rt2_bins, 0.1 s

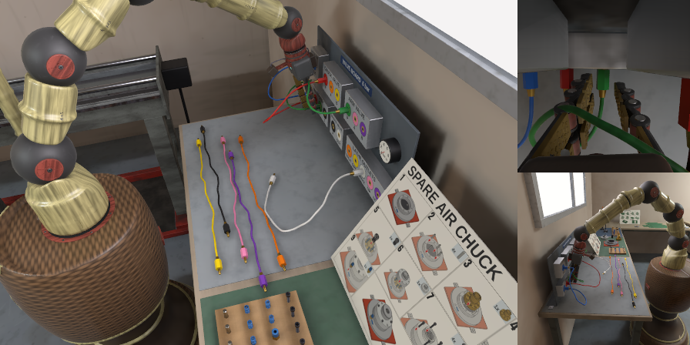R 766 103 858, 23 -5 -97, -14 -99 2, 27. Base. Camera 256 -801 1506, 24 71 -66, 91 -40 -9

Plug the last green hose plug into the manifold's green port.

0 123 129 134 128 128 128 204 128 128 128
